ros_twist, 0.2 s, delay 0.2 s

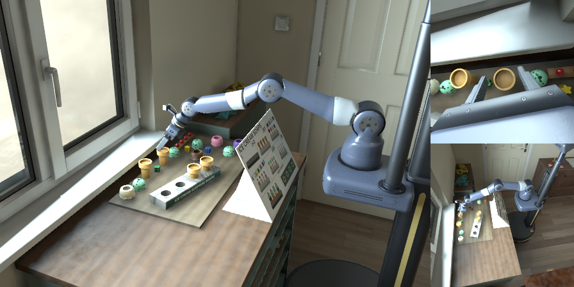R 856 109 114, 57 10 -82, 17 -98 0, 69. Base. Camera 34 1501 900, 34 -83 -44, -92 -39 2

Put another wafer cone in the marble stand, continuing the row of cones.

twist: {linear: {x: -0.002, y: -0.003, z: -0.063}, angular: {x: 0.00, y: 0.00, z: 0.00}}
gripper: {position: 0.069}
cmd_vel: {linear: {x: 0.000, y: 0.000}, angular: {z: 0.00}}
